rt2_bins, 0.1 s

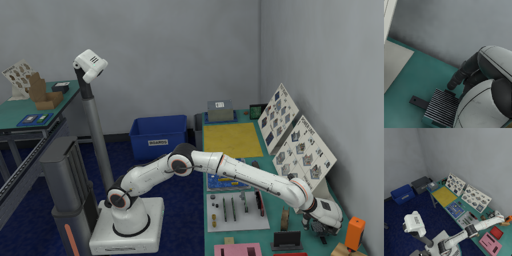R 856 -123 33, -1 26 -97, 100 1 -1, 57, tips 21 13 176, 21 120 178, 8 62 106, -14 57 94, -30 56 85. Base. Camera 460 -1164 1048, -6 89 -46, 100 3 -9

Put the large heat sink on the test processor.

0 128 128 128 128 128 128 153 128 130 128 128 126 128 128 128 128 128 128 128 128 128 128 128 128 128
